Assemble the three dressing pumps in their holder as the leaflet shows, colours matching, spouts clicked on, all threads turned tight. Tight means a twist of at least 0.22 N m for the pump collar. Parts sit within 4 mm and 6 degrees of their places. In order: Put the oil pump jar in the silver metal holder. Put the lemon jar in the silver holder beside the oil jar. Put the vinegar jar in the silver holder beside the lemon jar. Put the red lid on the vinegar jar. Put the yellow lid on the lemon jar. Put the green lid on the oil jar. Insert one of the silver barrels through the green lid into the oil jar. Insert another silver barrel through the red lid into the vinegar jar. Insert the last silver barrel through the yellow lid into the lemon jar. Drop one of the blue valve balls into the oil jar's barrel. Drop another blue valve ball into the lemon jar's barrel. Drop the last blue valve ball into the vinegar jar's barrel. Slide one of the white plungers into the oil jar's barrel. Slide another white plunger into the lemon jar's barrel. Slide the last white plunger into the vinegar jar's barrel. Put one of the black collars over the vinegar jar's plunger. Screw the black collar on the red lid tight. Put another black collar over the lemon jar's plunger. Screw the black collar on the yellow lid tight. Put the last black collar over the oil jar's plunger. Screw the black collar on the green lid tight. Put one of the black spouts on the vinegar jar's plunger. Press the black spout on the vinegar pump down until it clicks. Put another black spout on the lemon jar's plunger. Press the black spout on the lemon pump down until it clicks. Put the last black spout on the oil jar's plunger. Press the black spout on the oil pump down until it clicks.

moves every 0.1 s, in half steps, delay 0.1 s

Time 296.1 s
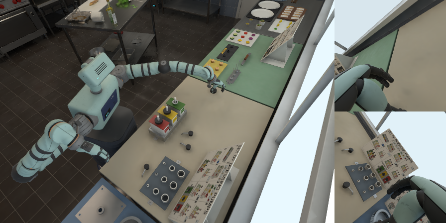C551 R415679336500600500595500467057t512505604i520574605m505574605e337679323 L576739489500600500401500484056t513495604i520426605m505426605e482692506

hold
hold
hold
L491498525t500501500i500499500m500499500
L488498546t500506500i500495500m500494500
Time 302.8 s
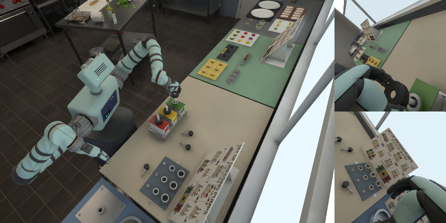C551 R415679336500600500595500467057t512505604i520574605m505574605e338679322 L499702451498600498420497440042t513488604i520434605m505434605e463645510

L497530503497498497500
L499536503497500499500
L499534503
L499526503
L499518503
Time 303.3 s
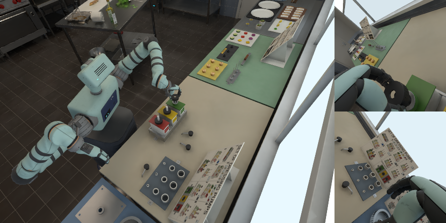C551 R415679336500600500595500467057t512505604i520574605m505574605e338679322 L499710451499600497421497439042t513488604i520434605m505434605e465649509

L497508503
hold
L499498503
hold
hold
L500508500499496498500
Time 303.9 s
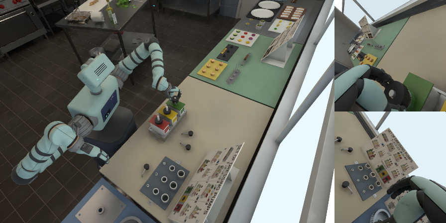C551 R415679336500600500595500467057t512505604i520574605m505574605e338679322 L499713451499600497421497439042t513488604i520434605m505434605e466649509

L500520500501492497500
L499520503502492499500
L499514503500492500500
L499510503500490500500
L499506503
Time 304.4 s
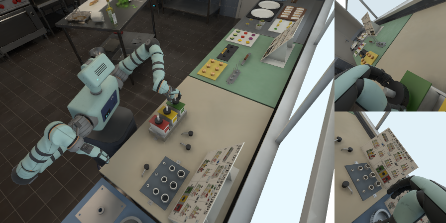C551 R415679336500600500595500467057t512505604i520574605m505574605e338679322 L499717451500600498425499434042t513488604i520434605m505434605e467650506

L499500503498512501500e499498507
L499500503498534501500
L499500503500558500500
L500500504500576500500
L498502505498590501500e512566594
